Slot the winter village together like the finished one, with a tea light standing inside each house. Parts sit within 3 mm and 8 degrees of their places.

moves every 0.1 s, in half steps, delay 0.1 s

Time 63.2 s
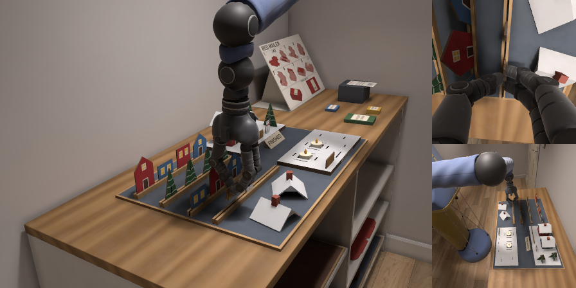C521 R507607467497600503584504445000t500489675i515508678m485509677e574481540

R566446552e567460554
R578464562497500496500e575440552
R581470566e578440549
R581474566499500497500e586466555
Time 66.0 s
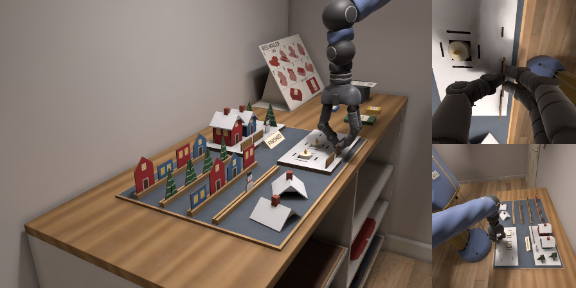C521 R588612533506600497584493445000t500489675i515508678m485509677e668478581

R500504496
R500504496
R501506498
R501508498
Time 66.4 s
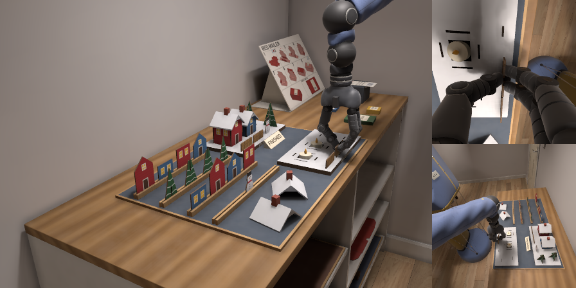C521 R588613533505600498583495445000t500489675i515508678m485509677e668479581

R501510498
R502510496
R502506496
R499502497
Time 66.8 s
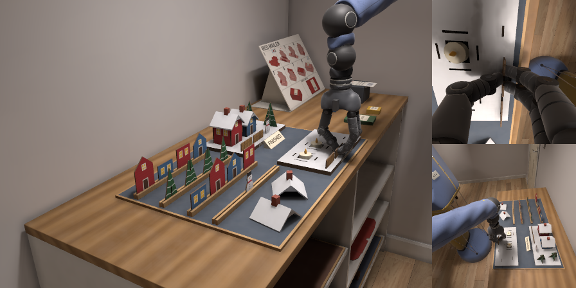C521 R588616533505600498583495445000t500490675i515508678m485509677e667480581

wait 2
R501500498t500516493i500486494m500487494
R501498498t500505498i500496498m500496498
Rt500499500i500501500m500501500
R500494496t500498500i500502500m500502500
R500480496t500497500i500503500m500503500
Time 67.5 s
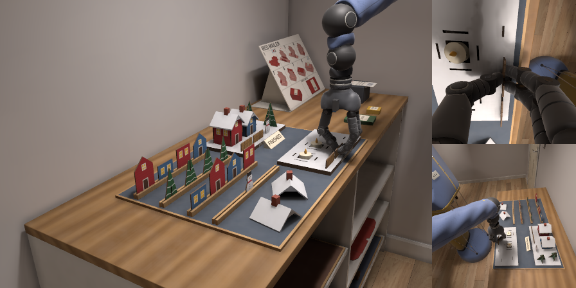C521 R588616533505600498583495445000t500488676i515510678m485510678e667480581

R496462494t500496500i500505500m500504500
R479444480t500493500i500508500m500507500
R456438464501500503500t500495500e461466493
R433446450503500504500e435466491
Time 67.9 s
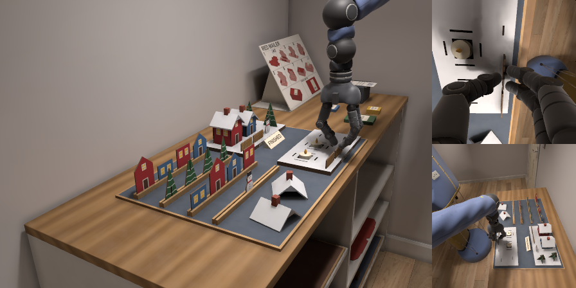C521 R586609532505600498583495445009t500483676i515515678m485515678e667477581

R422458442503500504500t500499501e416474489
R419466439503498504500e409482485
R419472439503498504500e407484480
R420478437502500505500e411490477
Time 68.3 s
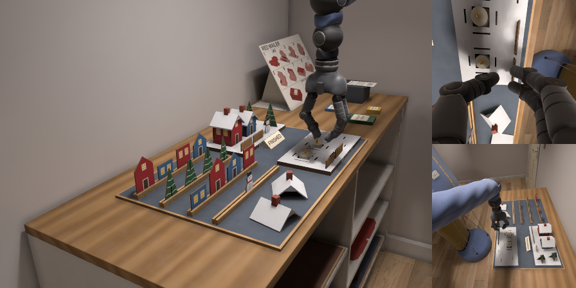C521 R571600521502600500583498445016t500480677i515519678m485518678e649470578

R420478437502500505500e413492476
R420480437502500505500e408492469
R417486438503500504500e407492466
R416486437502500505500
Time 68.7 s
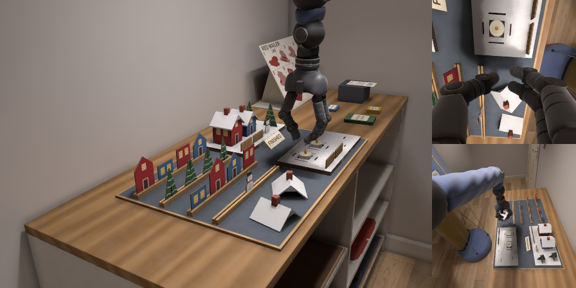C521 R553596509499600502584502445016t500480677i515519678m485518678e628467572

R416488437502500505500
R417494438502500505500
R416496437502500505500e415500455
R420504437504498506500
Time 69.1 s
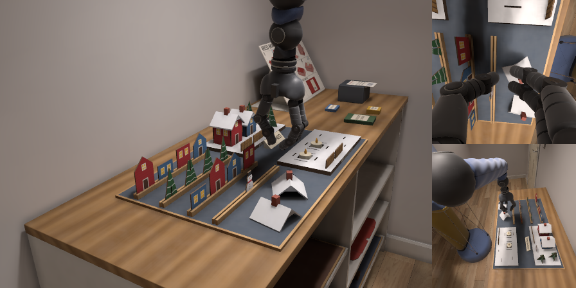C521 R535594496496600503583505445016t500480677i515519678m485518678e608467563

R423516440
R442546455503500504500
R464570473
R486580488500500504500
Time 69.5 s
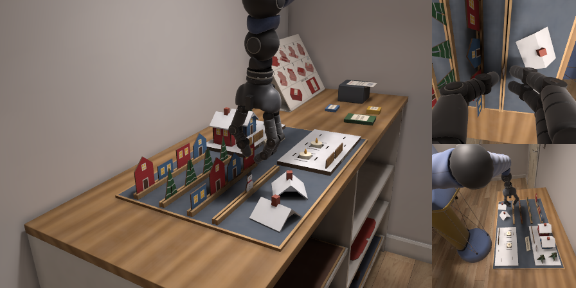C521 R519599484494600505584508446016t500480677i515519678m485518678e591470553

R497572496e491550500
R503552499
R502534496
R502516496
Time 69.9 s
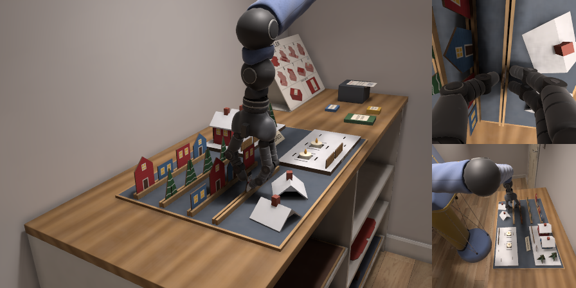C521 R517614483493600505583509446016t500480677i515519678m485518678e587480551

R501504498
hold
hold
Rt500505500i500496500m500497501
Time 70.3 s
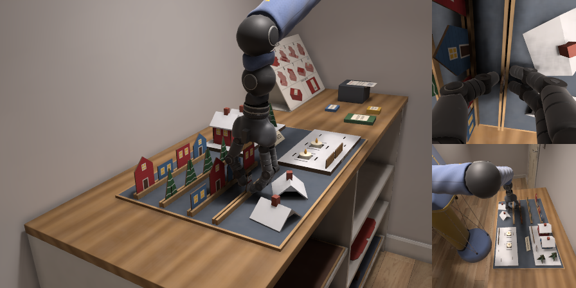C521 R517616483492600505583509446016t500480677i515519678m485518678e587482551

Rt500506500i500495500m500496501
Rt500506500i500495500m500495500
Rt500506500i500495500m500494500
Rt500506500i500495500m500494500
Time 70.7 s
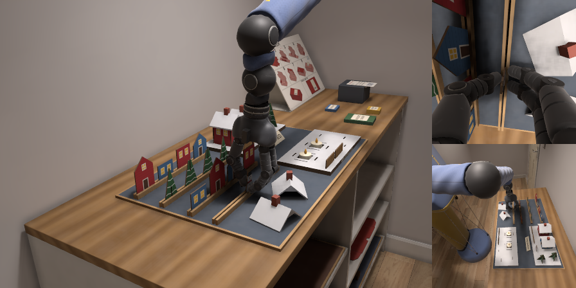C521 R517616483492600505583509446006t500486677i515514678m485514678e587482551

Rt500505500i500495500m500494500
Rt500500499i500495500m500499500
Rt500506497i500496498m500495498
R500494496t500516492i500489495m500488494
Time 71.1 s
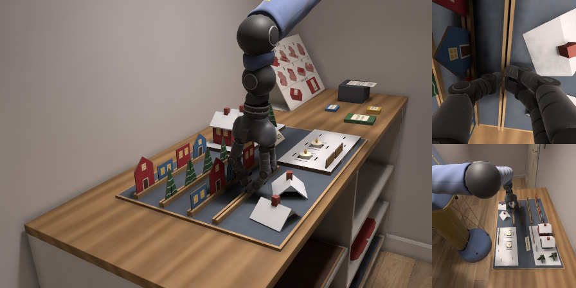C521 R517616483492600505583509446000t500488678i515511679m485511679e587481551

R499478497t500525487i500483491m500481491
R504458500t500526486i500481491m500480490
R523440516499500497500
R545432534
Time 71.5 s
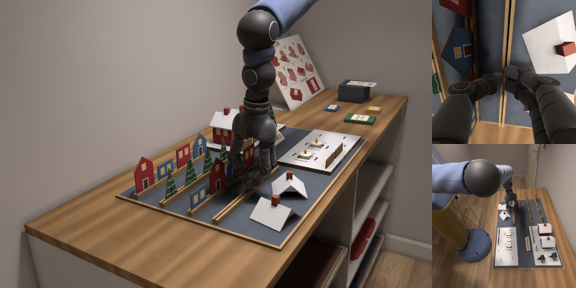C521 R517612483492600505583509446000t500491676i515510678m485510678e588479552

R564442551497500496500e576460545
R576458559498500495500
R579474565498500495500
R581482566498500495500
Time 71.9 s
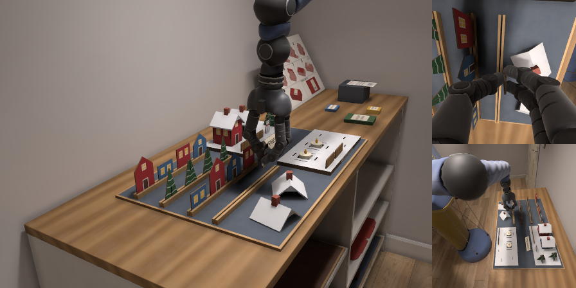C521 R532600495495600504584506446000t500491676i515510678m485510678e608470563

R581486566498500495500e598492546
R581490566498500495500e602492543
R582492564497500496500e603498537
R582496564497500496500e607506537
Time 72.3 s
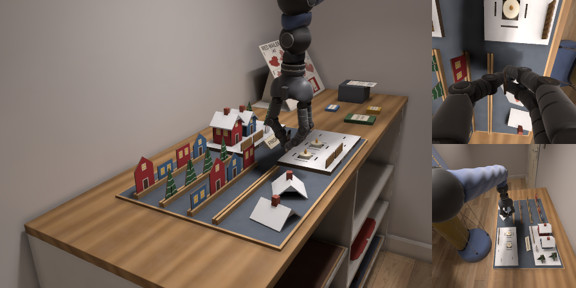C521 R547598508497600502584503446000t500491676i515510678m485510678e624468570

R583498567498500495500e605506531
R583502567498500495500e605508527
R581504566498500495500e605512522
R581506566e604512517
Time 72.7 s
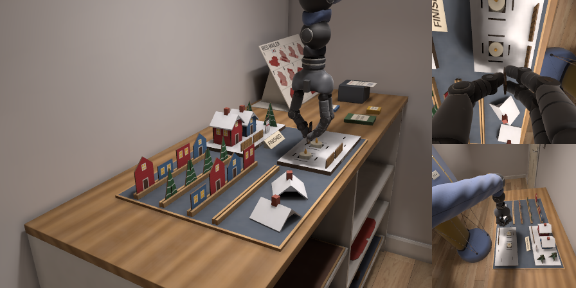C521 R564598522500600500584500446000t500491676i515510678m485510678e646469577

R582510564500500496500e605516513
R581512566498500495500e601518509
R581518566498500495500e598520505
R577520564e596520502
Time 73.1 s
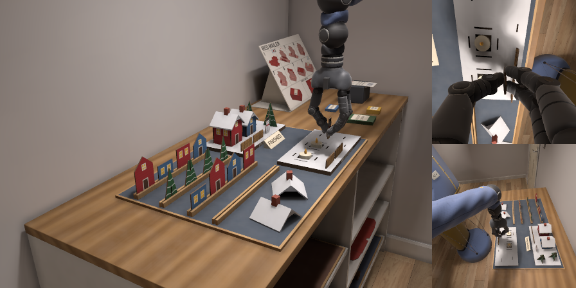C521 R582601537503600498584497446000t500491676i515510678m485510678e669472580

R568530552500500496500
R553532541
R531534523499500497500
R512528508
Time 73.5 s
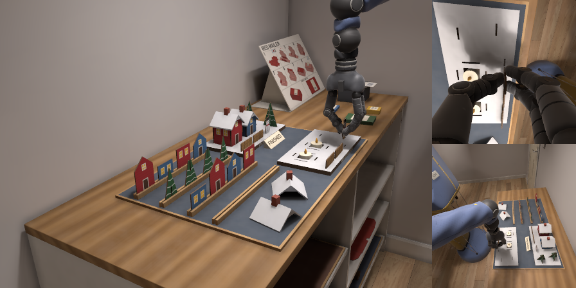C521 R596607549505600497584494446000t500491676i515510678m485510678e685476580

R500514500
hold
Rt500524487i500480490m500480490
R502498496
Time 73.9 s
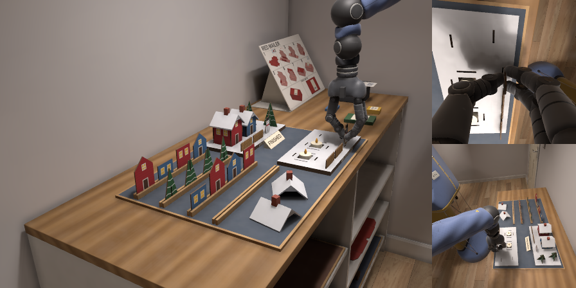C521 R598611550506600497584493446000t500491676i515510678m485510678e686479580

hold
hold
R499498497
R499502497501502503500
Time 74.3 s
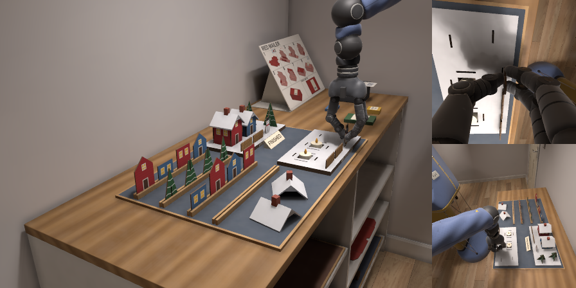C521 R598611550505600497584494446000t500491676i515510678m485510678e686479580

R499506497500502504500
R501506498
R499506497
R499506497
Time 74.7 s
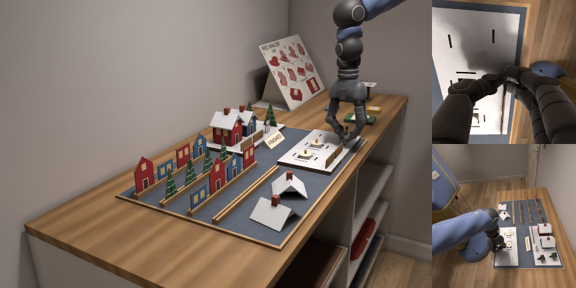C521 R598613550504600497583495445000t500491676i515510678m485510678e687480580

R499508497
R502512496
R502512496
hold
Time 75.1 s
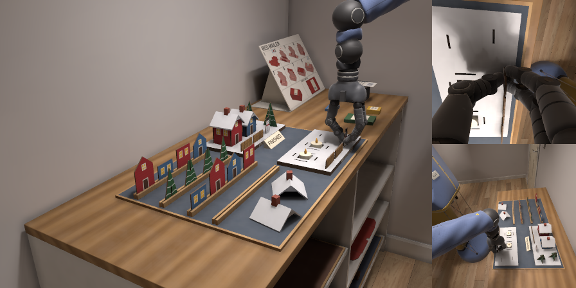C521 R597615550504600497583495445000t500491676i515510678m485510678e687481581

hold
Rt500518491i500485493m500484493
R499498497t500506497i500495498m500495498
Rt500499500i500501500m500501500
R502494496t500498500i500502500m500502500
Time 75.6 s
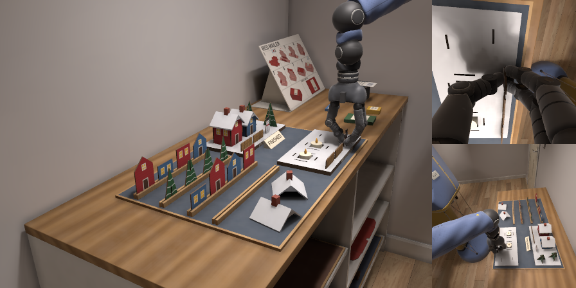C521 R597615550504600497583495445000t500490676i515510678m485510678e687481581

R502478496t500497500i500503500m500503500e510490498
R500456496t500496500i500504500m500504500e513480497
R493424492t500492500i500507500m500507500e515470497
R486406484i500505500m500505500e503462495
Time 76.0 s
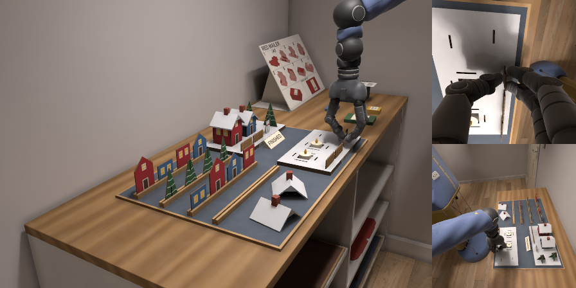C521 R597611550503600497583495445005t500487676i515514678m485514678e688479580

R460414468
R436434449
R417452438
R415464434e394470496
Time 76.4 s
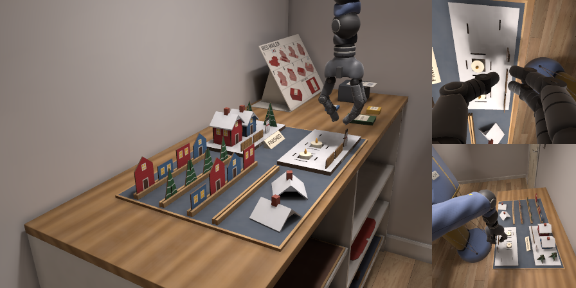C521 R590595544503600497583496445016t500480676i515519678m485519678e682471580

R415470434e393468490
R416474432
R414478431
R414482431
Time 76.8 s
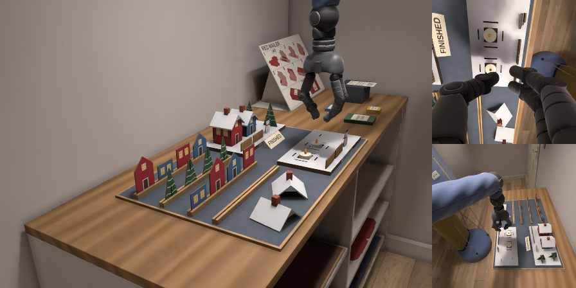C521 R571589531504600497583495445016t500480676i515519678m485519678e658464578

R414486431500498500500e394488475
R412488430e390488469
R410490430500500500500e394494466
R412492430e401502465
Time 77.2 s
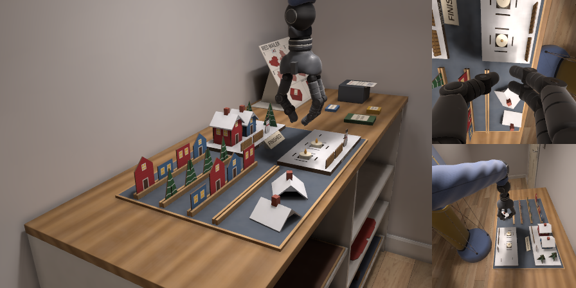C521 R550585515505600497584495446016t500480676i515519678m485519678e628460570

R413496433e405504463
R415498434e406506459
R414500431e406510455
R414504431500500500500e408512451
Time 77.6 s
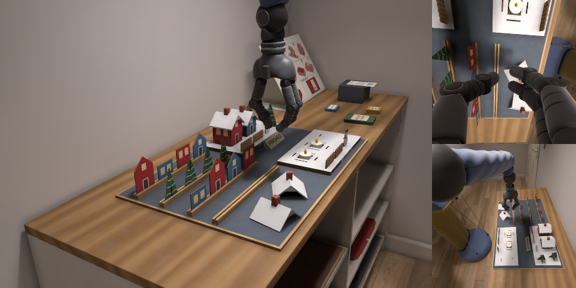C521 R534585503505600497584494445016t500480676i515519678m485519678e612460563

R412506430e408514446
R411510432e410516443
R414514431e414518440
R415518434
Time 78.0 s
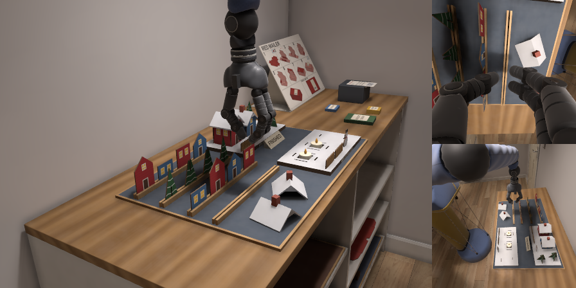C521 R515587489506600497583494445016t500480676i515519678m485519678e592462551

R416524435
R418534436
R423546440
R431558447
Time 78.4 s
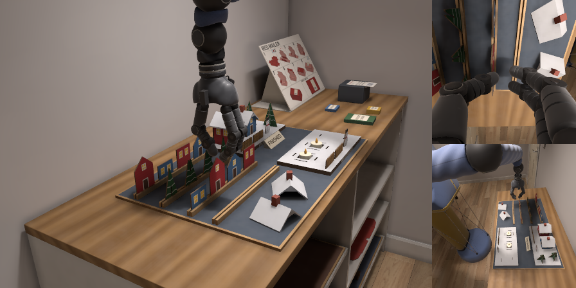C521 R497593476506600497583494445016t500480676i515519678m485519678e574468537

R452568462e449548450
R473570477
R491556491
R499538497
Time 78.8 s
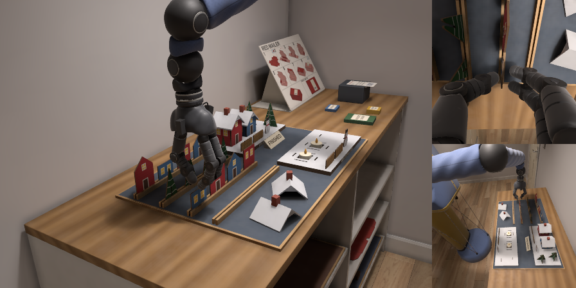C521 R486607467506600497583493445016t500480676i515519678m485519678e563477527

R503518499
hold
hold
R499498497
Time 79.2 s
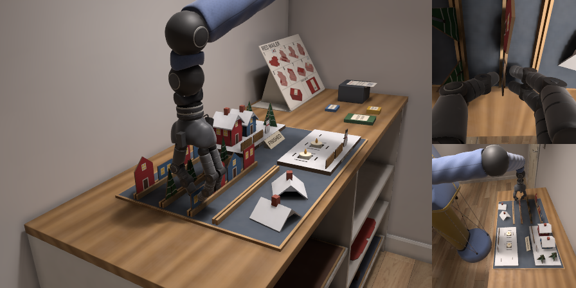C521 R486612467505600497584494445016t500480676i515519678m485519678e563481527

Rt500504500i500496500m500495500
Rt500505500i500495500m500494500
Rt500505500i500495500m500494500
Rt500505500i500495500m500494500
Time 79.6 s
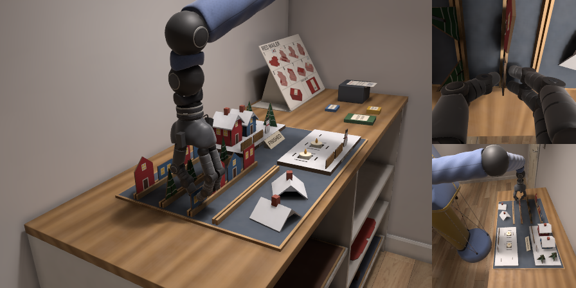C521 R485612467505600497584494445010t500483677i515516678m485515679e563481527

Rt500505500i500495500m500494500
Rt500505500i500495500m500494499
Rt500501500i500498500m500498499
Rt500509496i500493497m500492496
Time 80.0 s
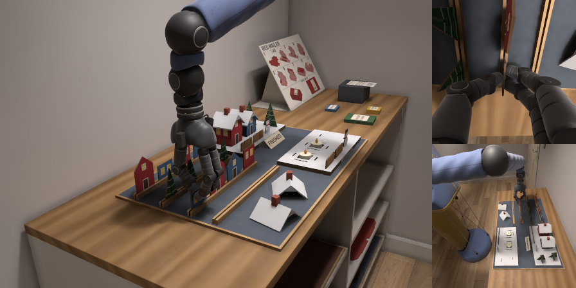C521 R486612467505600497584494445000t500488677i515511678m485510679e563481527

R502494496t500518490i500487493m500485492
R502478496t500525486i500481490m500480490
R501456498i500482491
R501426498m500480491
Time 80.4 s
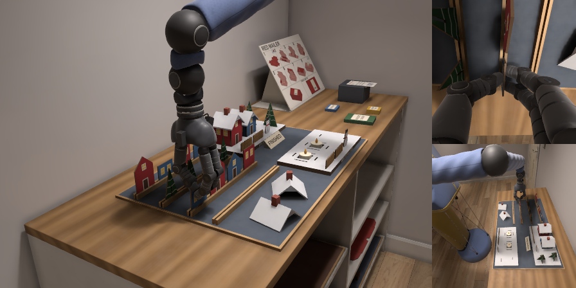C521 R486611467505600497584494445000t500490676i515509677m485509678e563480527

R503404499501498498500
R513400509501490498500
R529412526501480498500e532432521
R551434546500472500500
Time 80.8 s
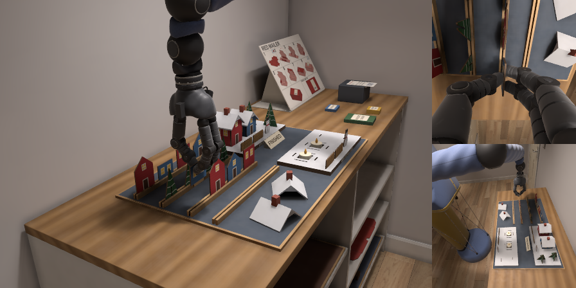C521 R487593468505600498585495448000t500490676i515509677m485509678e566469529

R565456562500468500500
R575476569499466497500
R575484572499466497500
R576490570501466498500e568478552
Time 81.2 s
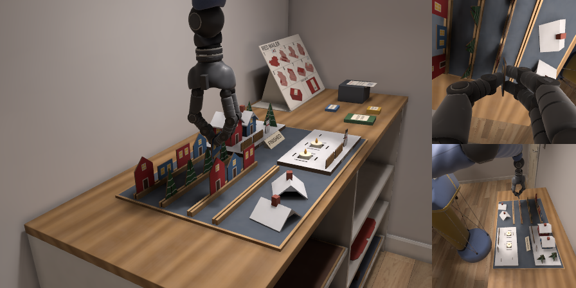C521 R499583481505600499595495468000t500490676i515509677m485509678e579458539

R575492569501466498500e570478552
R576496570501466498500e573484551
R575498572500466500500e577490551
R577502573501466498500e578492549
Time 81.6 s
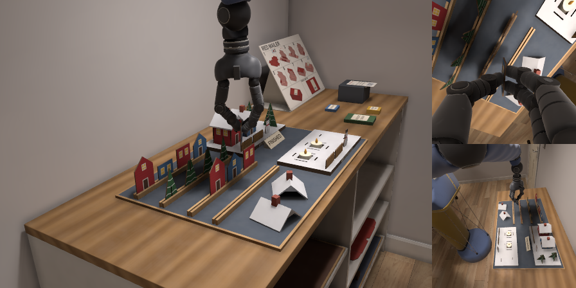C521 R515582496505600500600495493000t500490676i515509677m485509678e595453551

R576504570501468498500e577492544
R576506570501468498500e577496542
R575506569500466500500e581498539
R576508570500466500500e586500539
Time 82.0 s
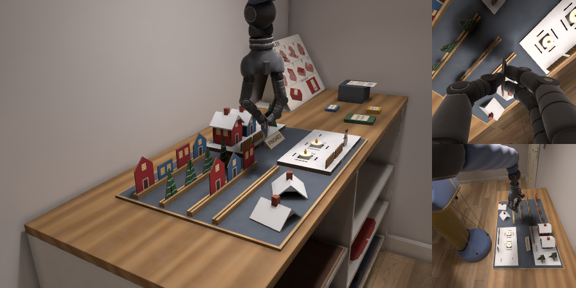C521 R532583512505600501598494517000t500490676i515509677m485509678e612451561

R576510570501466498500e583502536
R576514570501466498500e582506533
R576516570501466498500e584506529
R576516570503468499500
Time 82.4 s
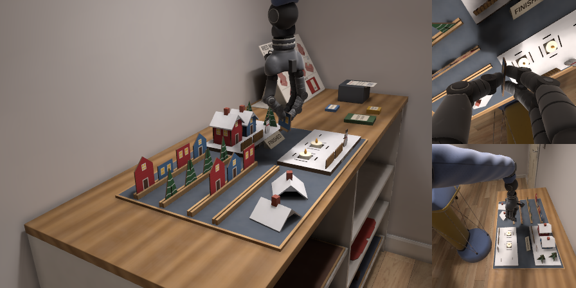C521 R548586528505600502591495542000t500490676i515509677m485509678e631451569

R575520569502468501500
R574524567500466500500e597546534
R575528569501466498500e596552531
R574534567501466498500
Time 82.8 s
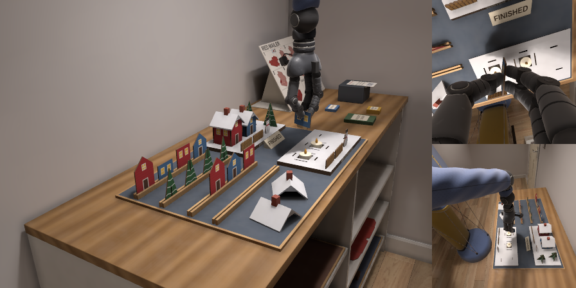C521 R564591543504600503578495562000t500490676i515509677m485509678e650455575

R568540564503468499500
R555546551503470499500e568556517
R540548536503476499500e551562515
R522544518500484500500
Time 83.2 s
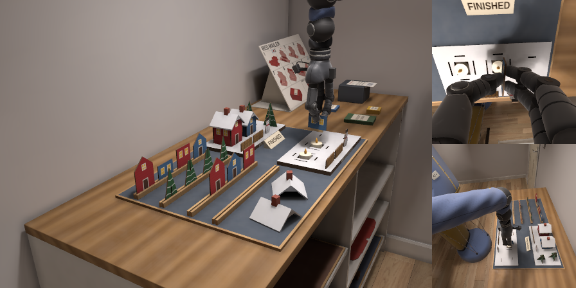C521 R578600557504600504561495579000t500490676i515509677m485509678e667465579

R507532504500492500500e512534506
R501516498e504528505
hold
R500496496502500501500
